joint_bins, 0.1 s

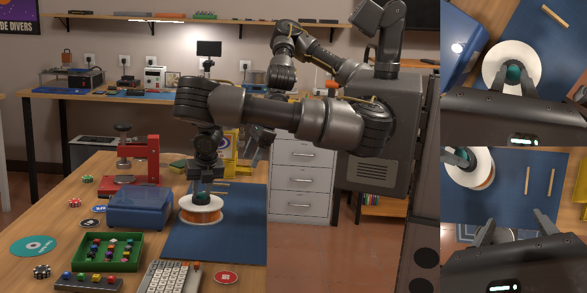R joints 117 14 -115 132 -59 -12 -10, 439 -89 155, 31 14 -94, 55 -83 6, 80. L joints 100 24 -113 108 -51 -7 -62, 534 94 86, 22 -29 -93, -81 -59 -1, 30. Torso joints 671. Camera -9 1337 643, 35 -89 -29, -93 -37 3

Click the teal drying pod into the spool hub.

128 128 128 129 128 128 129 185 130 128 129 130 127 129 130 45 128
